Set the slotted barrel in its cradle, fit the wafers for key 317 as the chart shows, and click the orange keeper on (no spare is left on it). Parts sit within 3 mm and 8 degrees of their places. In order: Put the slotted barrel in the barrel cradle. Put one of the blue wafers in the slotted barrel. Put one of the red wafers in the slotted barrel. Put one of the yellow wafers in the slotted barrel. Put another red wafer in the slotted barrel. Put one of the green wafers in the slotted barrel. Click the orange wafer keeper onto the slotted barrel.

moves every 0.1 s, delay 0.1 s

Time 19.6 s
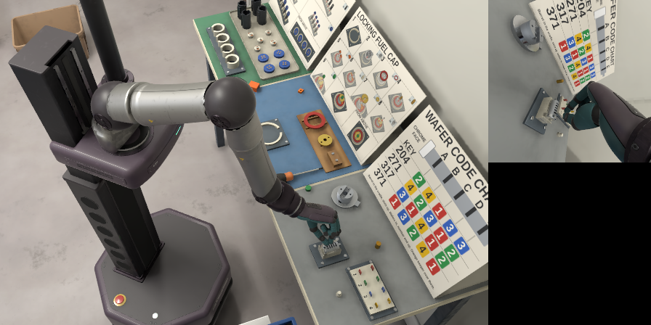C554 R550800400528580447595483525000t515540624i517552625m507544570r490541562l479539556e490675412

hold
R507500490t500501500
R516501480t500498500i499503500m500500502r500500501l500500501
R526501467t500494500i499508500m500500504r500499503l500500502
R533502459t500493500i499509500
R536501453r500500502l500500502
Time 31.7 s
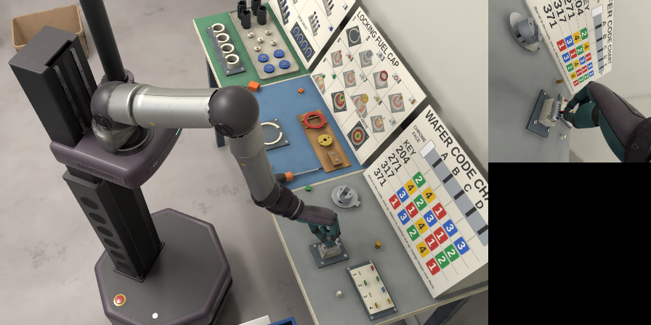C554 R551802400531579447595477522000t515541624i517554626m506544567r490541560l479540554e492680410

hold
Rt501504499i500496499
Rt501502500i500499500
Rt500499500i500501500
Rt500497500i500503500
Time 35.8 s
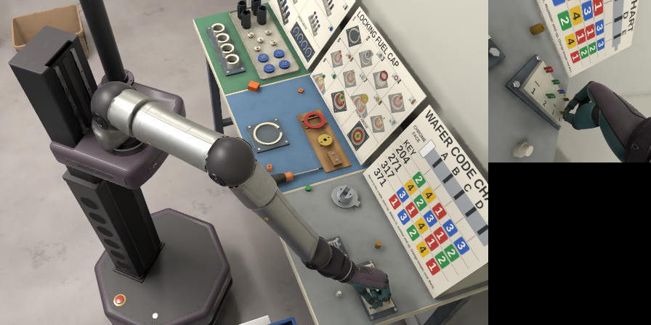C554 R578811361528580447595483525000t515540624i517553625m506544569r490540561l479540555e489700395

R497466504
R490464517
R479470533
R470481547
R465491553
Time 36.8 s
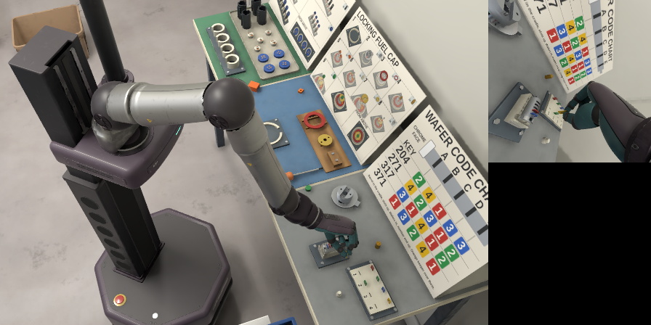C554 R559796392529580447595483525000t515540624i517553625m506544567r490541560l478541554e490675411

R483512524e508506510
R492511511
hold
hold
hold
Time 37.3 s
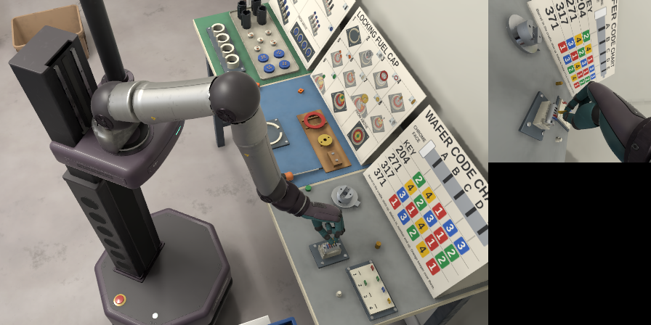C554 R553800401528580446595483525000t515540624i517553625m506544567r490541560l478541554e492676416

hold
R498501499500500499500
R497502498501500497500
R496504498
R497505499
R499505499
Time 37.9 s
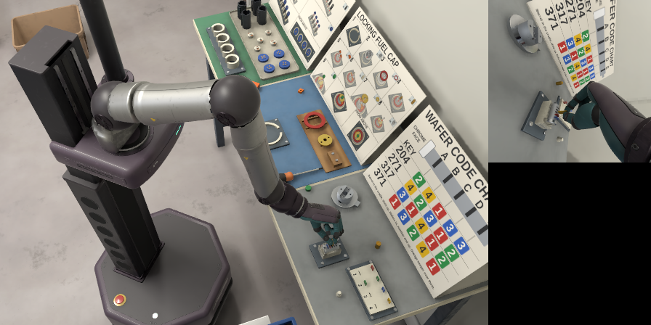C554 R553801400530579447595481525000t515540624i517553625m506544567r490541560l478541554e492677414

R499505500
R499504500
hold
hold
hold
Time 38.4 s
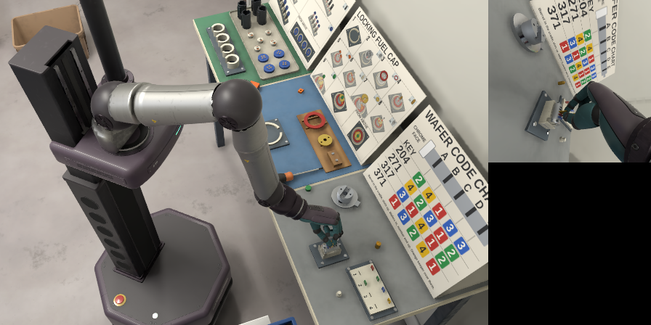C554 R553803400530579447595481525000t515540624i517553625m506544567r490541560l478541554e493679414

Rt501504499i501496499
Rt500501500i500499500
Rt500499500i500501500
Rt500497500i499503500
Rt500495500i499505500
Rt500493500i499507500m500500502r500500502l500499502
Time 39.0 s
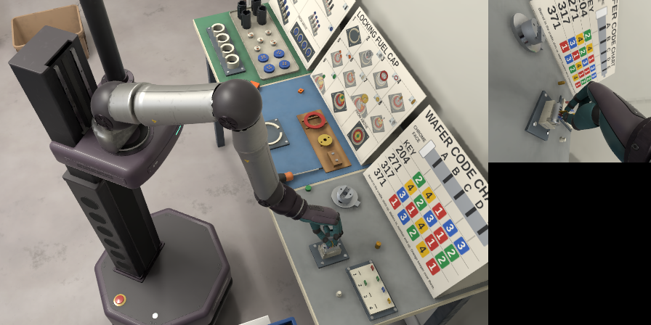C554 R553803401530579447595481525000t515539624i516555626m506544567r490541560l478541554e493679414

Rt500492500i499505500m500501503r500499505l500499504
Rt500492500m500501504
R499499499t501492501m500500502r500499503l501499503
R504493496t501492501i500501500m500500502r500500502l500500502
R512487492m500500502
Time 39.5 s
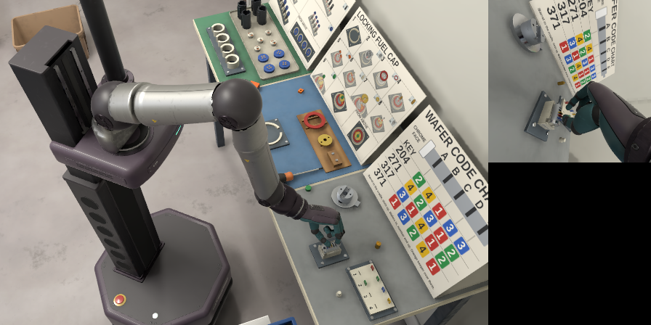C554 R553803401530579447595480525003t515534623i515561626m506544571r490540564l478539558e493679414

R529489484500500501500t500499501l500500501
R544496477t500503500
R555502471500500502500t500504500m500499501
R556506471
R545514476500500501500m500499501
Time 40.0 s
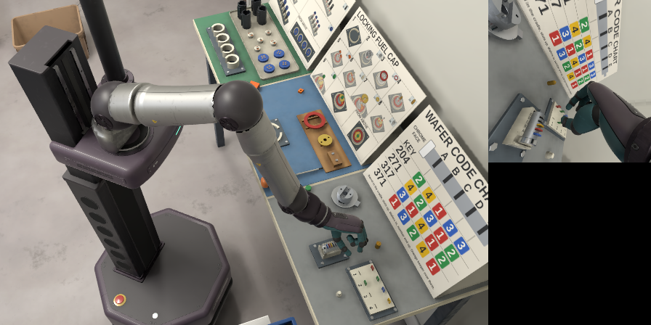C554 R569801392528580447595483525007t515531624i516561626m506544574r490540566l478539560e494680414

R530524485e510536493
R514527492e508534492
R505524497
R500515499
hold
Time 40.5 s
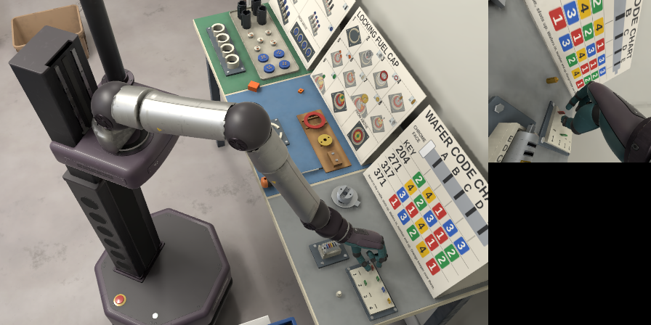C554 R579810386528580447595484525006t515532624i516561626m507543574r490540566l478539560e498693412

hold
Rt500505500i501494500
hold
Ri501494500
Rt500504500i501494500
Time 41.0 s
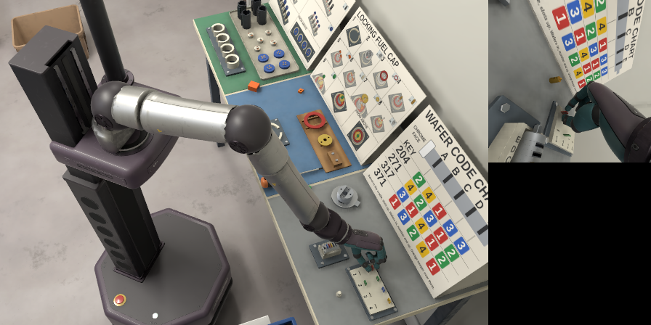C554 R579812386528580447595483525000t515536624i516557626m507543574r490540566l478539560e498695411

Rt499504500i500495500
Rt499504500
Rt500505500
Rt501504498i501494498m500500499
Rt501504498i501493498m500500497r500500498l501500498
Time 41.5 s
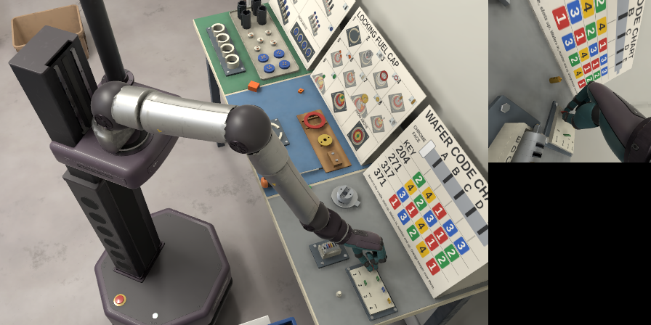C554 R579812386528580447595483525000t515539625i516553626m506543574r490540566l478539560e498695411

Rt501505498i502491497r500500497
Ri501493498m500500497l501500497
Rt500507498m500500497r500500497
R499498500m500500497l500500498
R499494500
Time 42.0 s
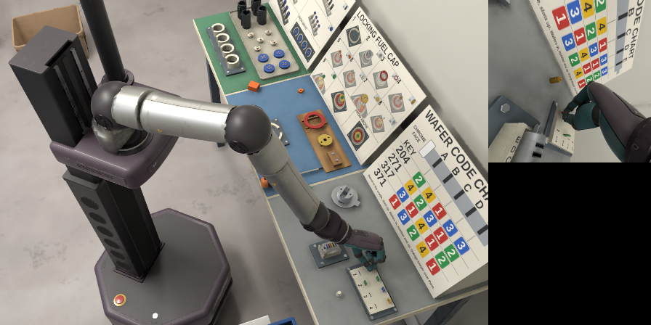C554 R579811386528580447595483525000t515539624i517551625m507543570r491540562l479539556e498695411

R499488500m500501498r499501498l500501498
R499478500
R497470501
R488465506
R476466513
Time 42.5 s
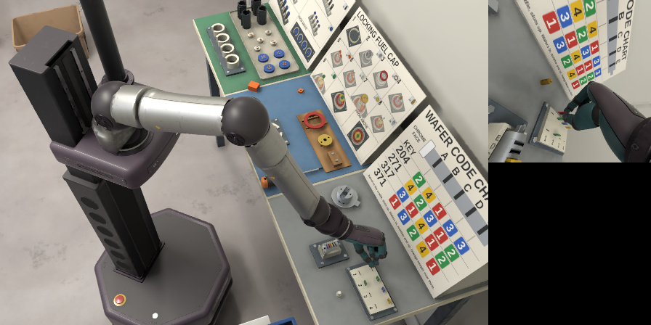C554 R579805387528580447595483525000t515539624i517551625m507544567r490541560l479540554e497689412

R461476521
R452488527
R449497529
R452501527e495487506
R464507520e500497504
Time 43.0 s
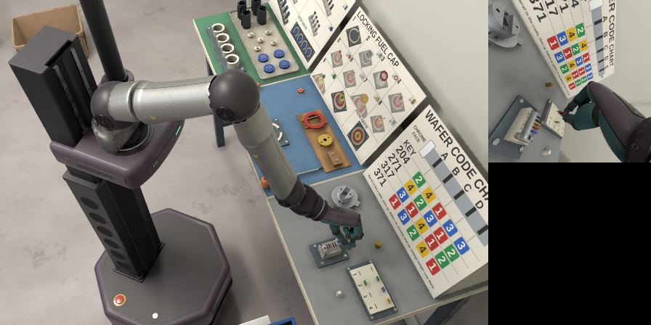C554 R562796397528580447595483525000t515539624i517551625m507544567r490541560l479540554e492675416

R478511512e503506500
R490511505e505509500
Re503505499
R498501500
hold
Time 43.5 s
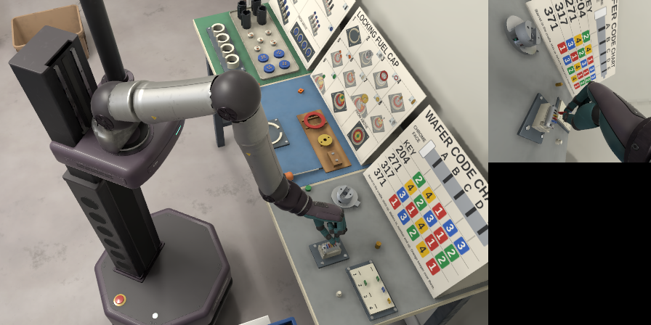C554 R555800401528580447595483525000t515539624i517551625m507544567r490541560l479540554e493676417

hold
R499501500500501501500
R499502499500502502500t502507498i501495498
R499504500
R499504499
R499505500
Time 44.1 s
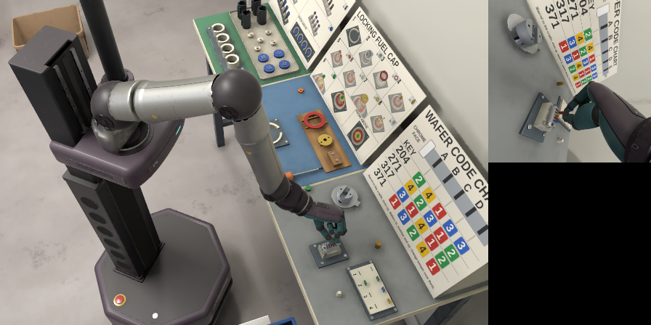C554 R554801401526580447596485523000t515539624i517551625m507544567r490541560l479540554e493676418

R499505500
R499504500
hold
hold
hold
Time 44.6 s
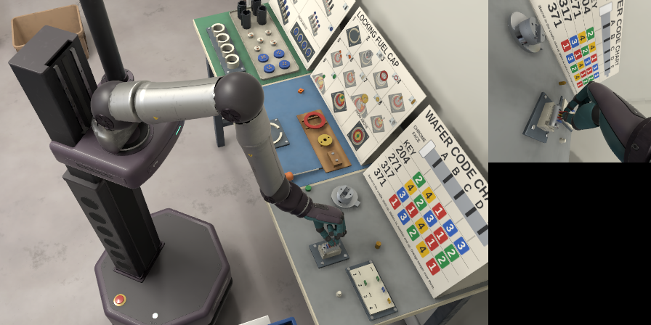C554 R554803401526580446596485523000t515539624i517552625m507544567r490541560l479540554e494678417

Rt501505499i501495499
Rt500502500i500498500
Rt500499500i500501500
Rt500497500i499503500
Rt500495499i499507500
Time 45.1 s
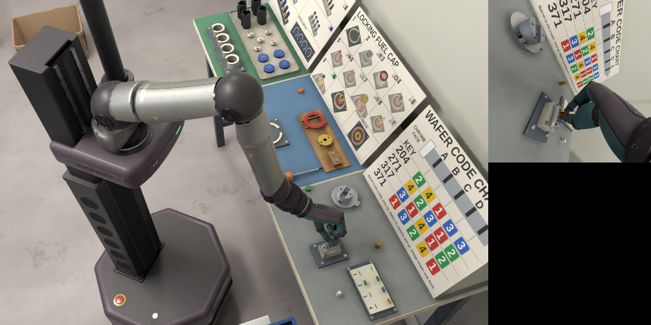C554 R554803401526581447596485523000t515538625i517551626m507544567r490541560l479540554e494678417

Rt500493499i498515500m500499503r500500502l500500502
Rt500492500i499510499m500499505r500498503
Rt500492500i499505499r500498503
R499499499t500492501m500499503r500499503l500500502
R503493494t501496501i500499500m500500502
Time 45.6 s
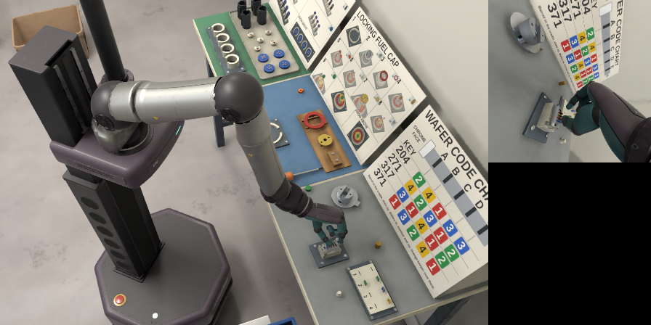C554 R554803401526581447596485523007t515531624i515562625m507543572r490539563l478540556e494678417

R509487487t500500501l500500502
R520488472r500501502
R530495458500499499500t500503500m500500501
R537502448
R538507447500499498500t500502500l501499501
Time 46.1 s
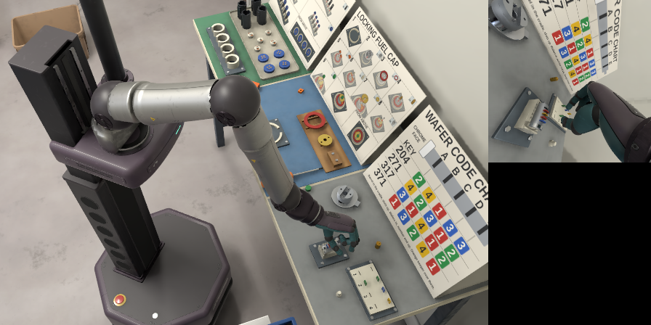C554 R562800391526580447596485524007t515531624i515562625m507543574r490540566l478540558e493677414

R530515457
R520524471500499499500e501537476
R510527485e502534483
R504525494e502526490
R501515499e503517496
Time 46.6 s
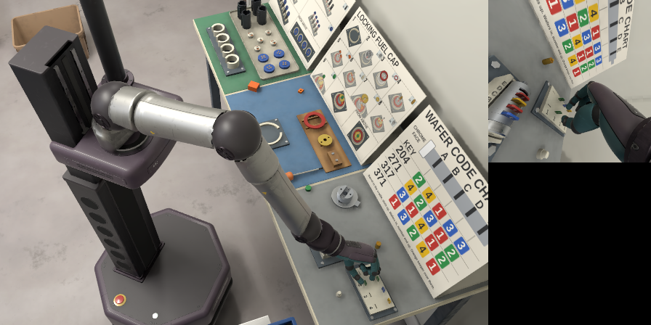C554 R573809376527580447596484525005t515532624i515562625m507543574r490540566l479539559e493690404

Re503509500
hold
Rt500505500i500496500
hold
Rt500505500
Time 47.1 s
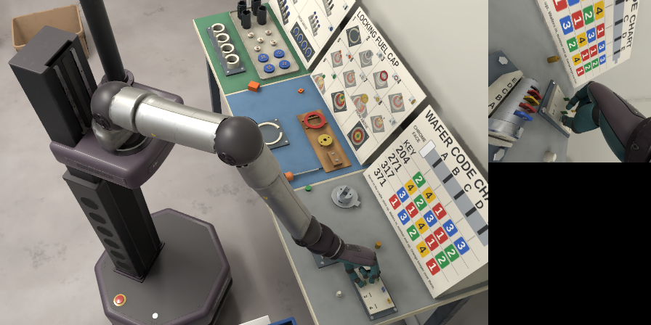C554 R573811376528580447595484525004t515533625i515561625m507543574r490540566l479539559e493694403

Rt500505500i501496500
Rt500505500i501496500
Rt500505500i501496500
Rt500503500i500496500
Rt500500499i500496500
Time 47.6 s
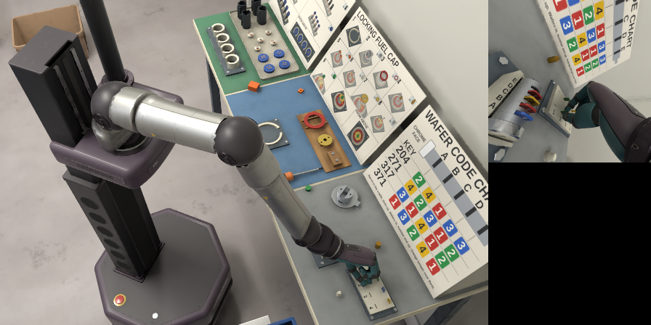C554 R573811376528580447595484525000t515540625i517555626m507543574r490540566l479539559e493694403

Rt500505498i500497499
Rt501507498i501496498m500500497r500500497l500500498
Rt501509498i501496498
Rt501507498m500500497r500500497l500500497
R499498500m500500497r500500497
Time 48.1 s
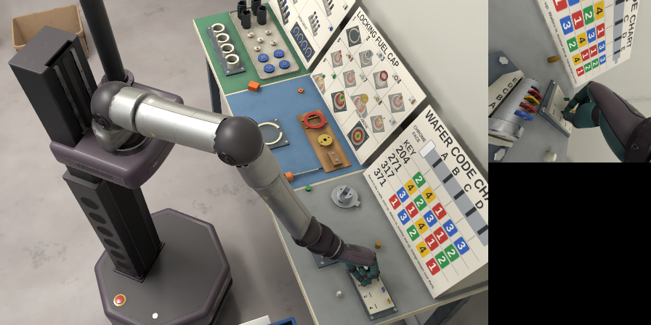C554 R573811376528580447595484525000t515542625i517554625m507543572r490540564l479539558e493694403

R499494500i501495498m500500497l501501498
R499487500
R499477500m500501498r500501498l500501498
R498469502
R491465512
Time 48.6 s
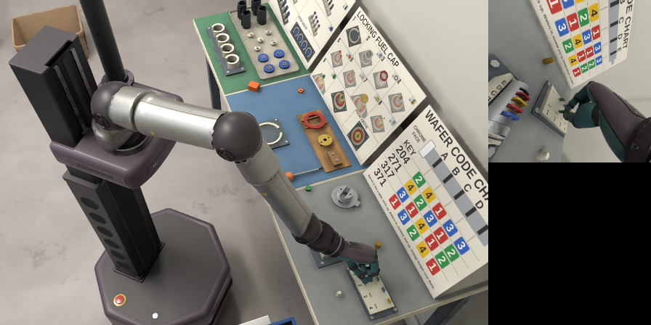C554 R573808376528580447595484525000t515542624i517555625m507543568r490540561l479540555e493691404

R481467525
R472477539
R466489547
R464497549
R466501546e503489520
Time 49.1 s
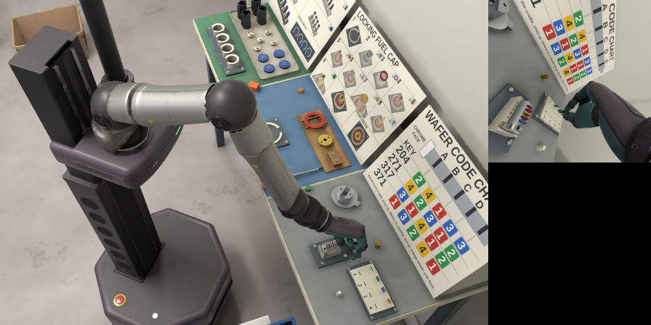C554 R564796390528580447595483525000t515542624i517555625m507544567r490541560l478540554e491677411

R475506534e504498512
R484511521e506507506
R492511509e506508503
Re504506501
hold
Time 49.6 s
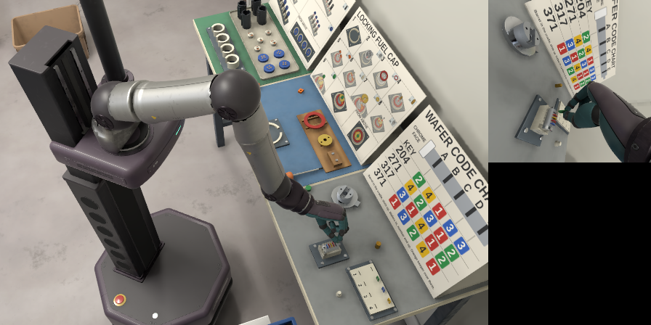C554 R556800402528580447595484525000t515542624i517555625m507544567r490541560l478540554e493675417

hold
Rt501504499
hold
R498500499500500498500
R497501498501501497500
R496502498501501496500
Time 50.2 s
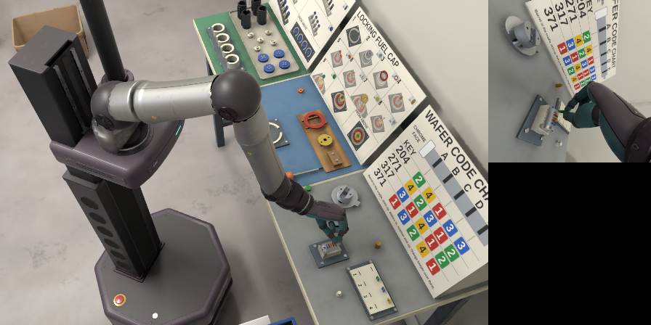C554 R556800402528580447595483525000t515542624i517554625m507544567r490541560l478540554e493676417

R497502498500502495500
R498503499
R498504500
R499505500
R499505500
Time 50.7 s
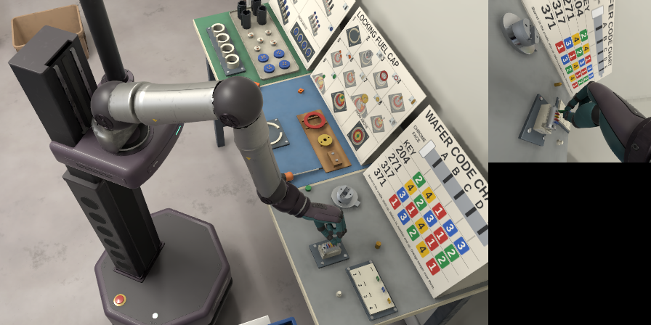C554 R555801401531578446595478523000t515542624i517554625m507544567r490541560l478540554e494679415

R499504500
hold
hold
hold
Ri500495499
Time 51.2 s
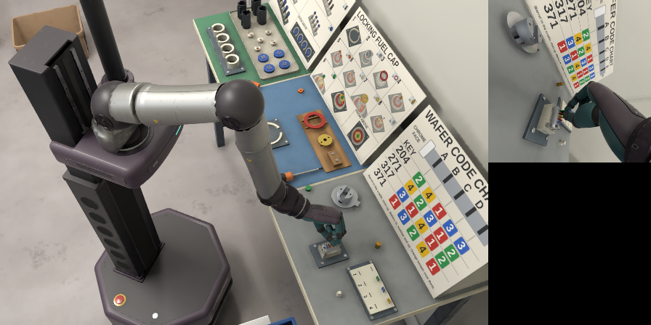C554 R555803401531578446595478523000t515542624i517554625m507544567r490541560l478540554e495680415

Rt500501500i500498500
Rt500499500i500501500
Rt500497500i500503500
Rt500495500i500505500
Rt500490500i499507500m500500502r500500502l500500502
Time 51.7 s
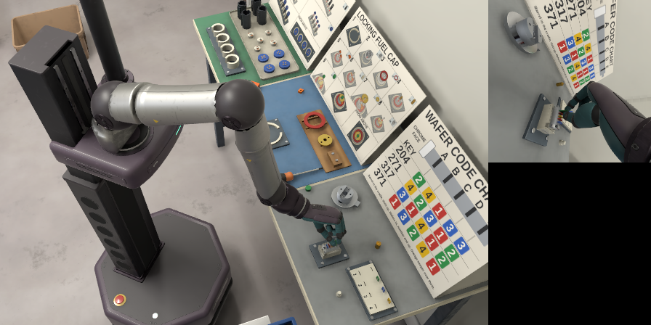C554 R555803401531578446595478523000t515541625i517556626m507544567r490541560l478540554e495680415

Rt500489500i499504500r500501503l500500503
Rt500489500r500500504
R498498500t501486500i499504499m500500502r500500502
R499488502t501478500i499514500r500500502l500500502
R500479508498498501500t501476500m499500502r500500502
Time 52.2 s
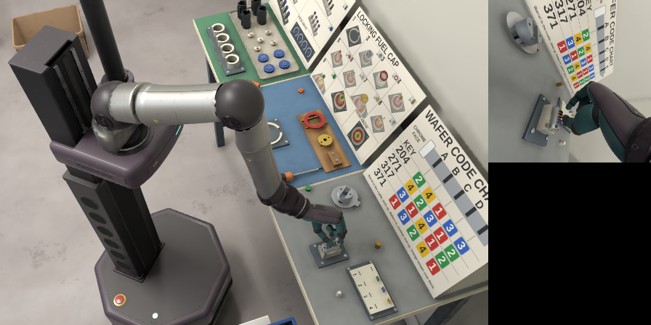C554 R555803401531578446595478523005t514533623i516562625m507544570r490541563l478540557e495680415

R504479527492495503500t501484500m499500502
R508488547487491506500t500499501m500500502r500499501l501499501
R511497563483489508500t499506501m500500502r500499501
R511501569482488509500
R509502570482488509500t500504500m500500501
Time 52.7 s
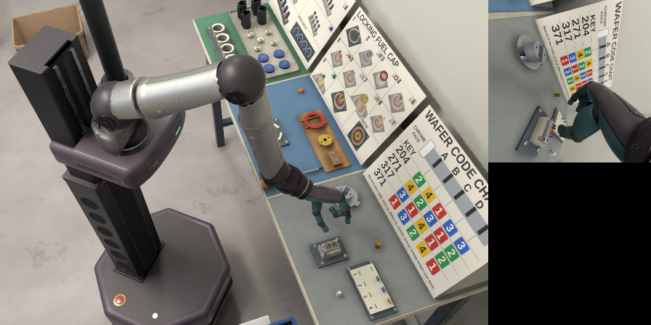C554 R557797414532573440593487533031t515514624i515575626m506544573r490540566l479540559e496674429

R507502570482488508500e504504567
R504501571483488507500e500505563
R502501571485488507500m500500501
R498501571487488506500
R495501570489488505500
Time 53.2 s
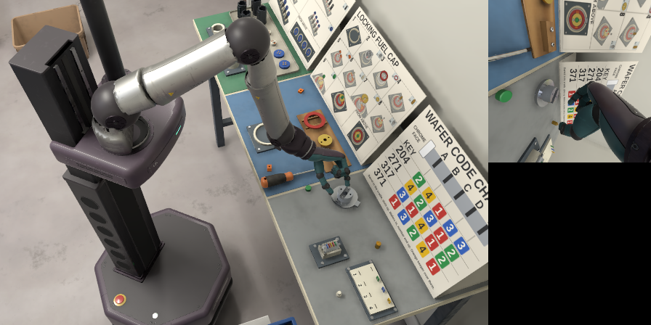C554 R561797444536560428586509550027t515518624i515576626m506544574r490540566l479539559e498676458

R491501569490488504500
R488501569492489503500
R484501568494489503500
R482500568495489503500
R479499566497490503500e486502529
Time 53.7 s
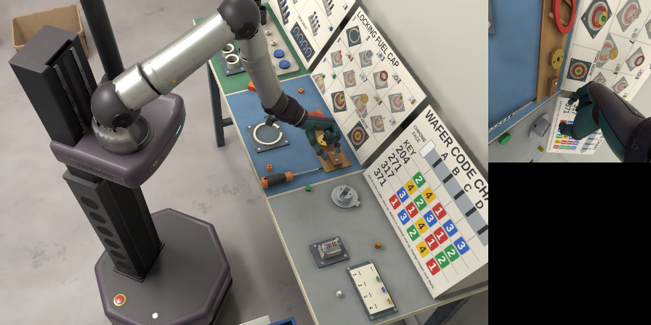C554 R559798475545552427575523562027t515518624i515576626m506544574r490540566l479539559e493678480

R476499565498490502500
R473499564500491502500
R470499563502491502500
R467499561504492503500
R465499559505492503500
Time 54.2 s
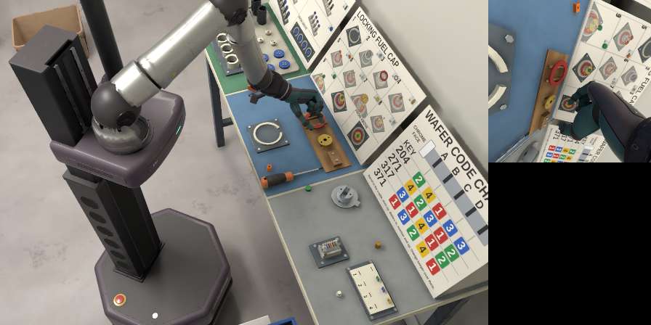C554 R549798504553552433564527572027t515518624i515576626m506544574r490540566l479539559e487678492

R462498557507493503500
R459498556508493503500
R456497554510493504500
R454498552512494504500
R452497549513495505500
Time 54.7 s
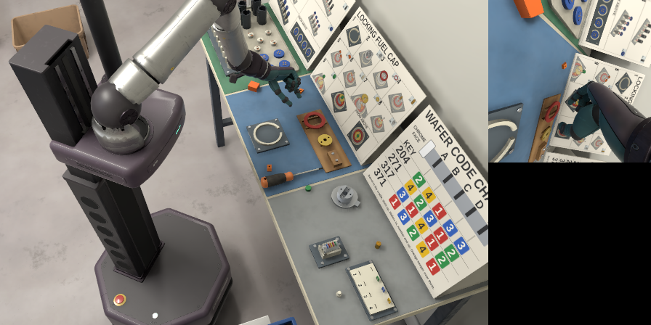C554 R533798530557561445554522581027t515518624i515576626m506544574r490540566l479539559e480677500

R451497547514495505500
R449497546515495506500
R449499544516496506500e494503508
R453506539515497506500
R461515532512497505500
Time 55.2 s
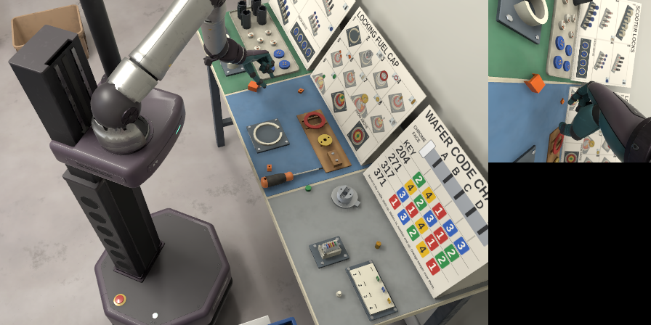C554 R512798552556575464547508588027t515518624i515576626m506544574r490540566l479539559e475676504

R475524521508498503500
R487527510
R496520502
R499510499
hold
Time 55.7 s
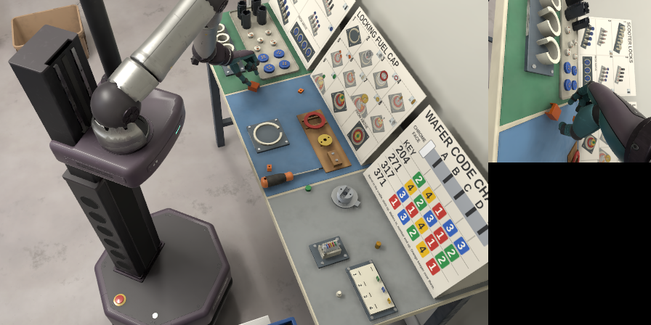C554 R501807561553581474544500590027t515518624i515576626m506544574r490540566l479539559e475685509

hold
hold
hold
R501507499t500503500i500497499
R502514498500500501500t500504500i501494499m500500499
R501519498t500503500i500497500m500499500
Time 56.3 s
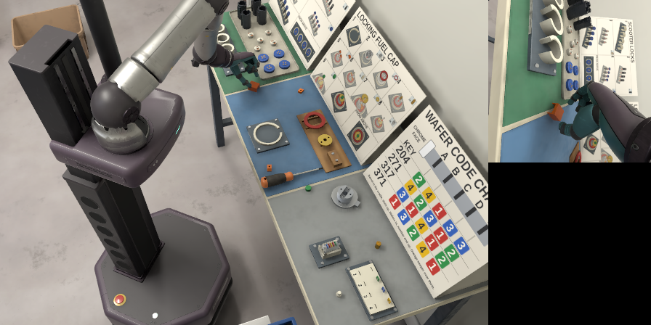C554 R501809561553581474544500590025t515519624i515574625m506544574r490540566l479539559e475686509

R500517499t500504500i500495500r500500499
R499511499t500499500i500501500m500500501r499500500
R499505499t500499500i500501500r499500500
Rt500499500r500500501
Rt500504500i500496500
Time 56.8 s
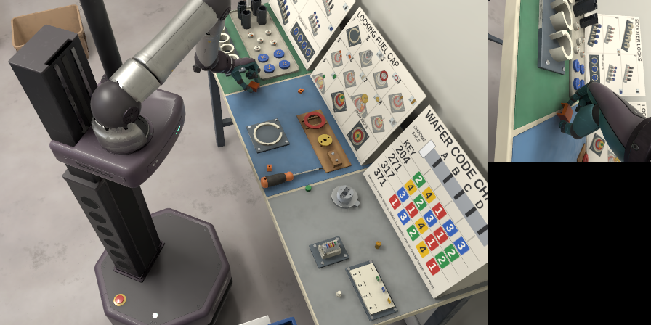C554 R502815561552581474544500590022t515521624i515572625m506543575r490540566l479539559e476691511

hold
Rt500505500
Rt500504500i500496500
Rt500504500i500496500
hold
Rr500500499
Rt501509498i501491498m500500497r500500498l500500499
Rt501515496i502485496r500500497l500500497
Rt501516495i502484495m500500497r500500497l501500497
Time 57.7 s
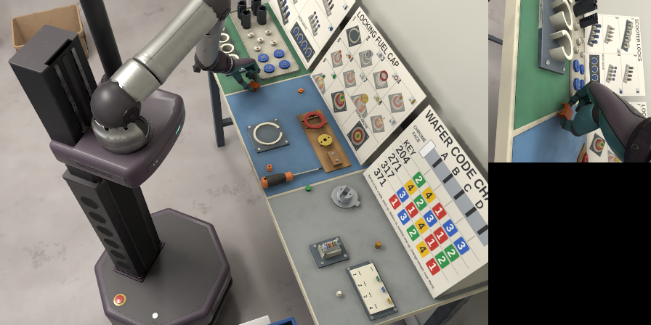C554 R502815561552581474544500590012t515527624i515566625m506544574r490540566l479539559e476691511

Rt501518495i502483495m500500497r500500497
Rt501517495m500500497r500500497l501501498
Rm500500497r500500497l500500498
Rm500500497r500500497l500500498
Rm500500497r500500497l500500498
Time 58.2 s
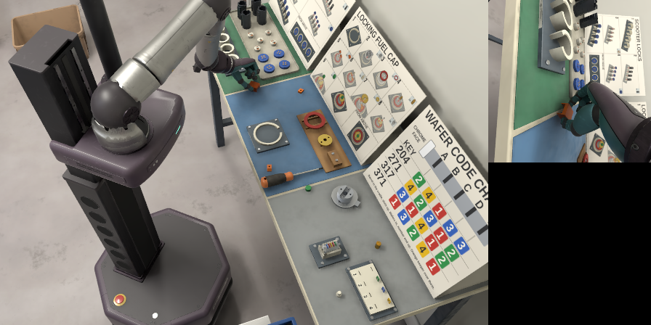C554 R502815561552581474544500590011t515528624i515565625m507544569r490540561l479540555e476691511

hold
R499498500m500500497r500501498l500501498
R499490500
R499478499
R500463497m500501498r499501499l500501499
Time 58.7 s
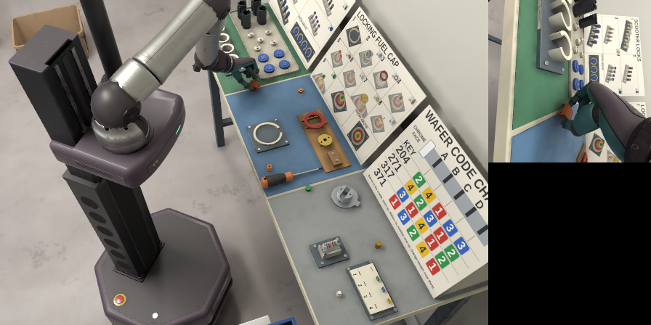C554 R502813561552581474544500590011t515528624i515565625m507544564r490541558l478541552e476691510

R501453492500499500500
R506457477500497500500e504459473
R513469458500494500500r500501499e512465465
R518484442499492500500e520475459
R520493436500491500500
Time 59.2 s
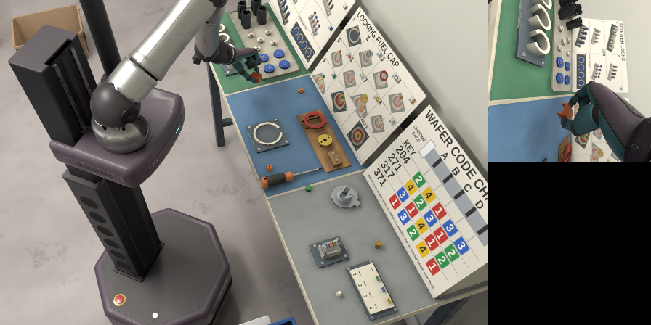C554 R503798555553581476541500591011t515529624i515565625m507545563r490541557l478542551e477675501

R520498433500491500500
R520500433500491500500
R519500433500491500500
R519500433500491500500
R519500433500490500500e521497436
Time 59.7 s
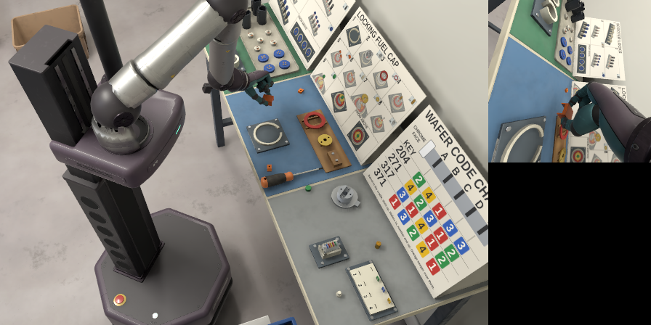C554 R513796524556581484527500596011t515529624i515565625m507545563r490542556l478542551e487669480

R519500433500490500500e518498431
R520499433500490500500e513498427
R520499433500491500500e506498426
R520499434500491500500e500500424
R519500434500490500500e494501423
